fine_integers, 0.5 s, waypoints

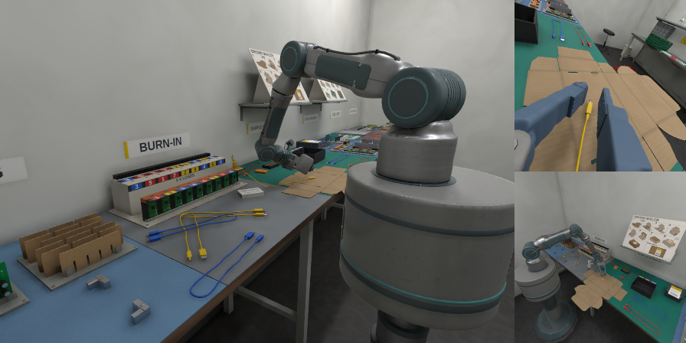R 458 -421 864, -48 -78 -39, -87 49 8, 22. Base. Camera -16 713 1177, 54 -80 -27, -83 -56 0
45765,-42131,86361,10625,-17223,5977,2199,0,0,0

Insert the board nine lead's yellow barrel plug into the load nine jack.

45285,-42838,81765,10772,-17181,5917,2198,6,20,5
